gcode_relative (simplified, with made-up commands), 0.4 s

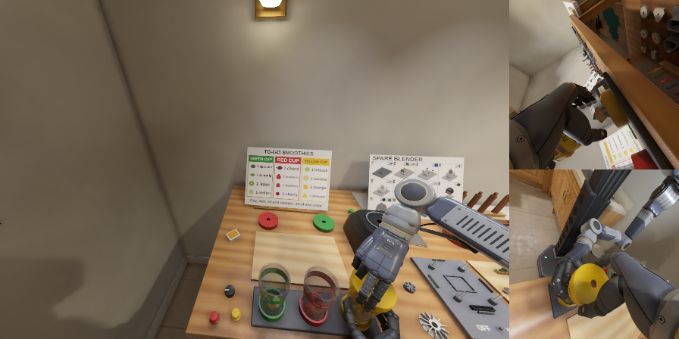R 363 -258 166, -1 0 -100, -72 70 1, 88, tips 16 -3 124, 24 101 125, 6 99 125, -10 40 66, -22 39 59. L 358 -258 67, 98 1 -18, -1 100 1, 57, tips 15 -10 125, 21 -82 125, 4 -84 126, -12 -85 121, -28 -87 110. Base. Camera 123 6 615, 86 8 -50, 9 -100 0

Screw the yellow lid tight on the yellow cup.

T1 G91 G1 X-0.3 Y0.4 Z-1.3 A-0.1 B-0.3 C-15.7 S68.7
T1 M100 (thumb) 5.1 59.7 -16.9
T1 M100 (index) -1.6 -35.6 -0.8
T1 M100 (middle) -0.5 -30.5 -5.0
T1 M100 (ring) 0.1 -0.1 -3.2
T1 M100 (little) 1.0 -0.2 -3.2
T2 G91 G1 X0.0 Y0.0 Z0.0 A0.0 B0.0 C0.0 S42.4
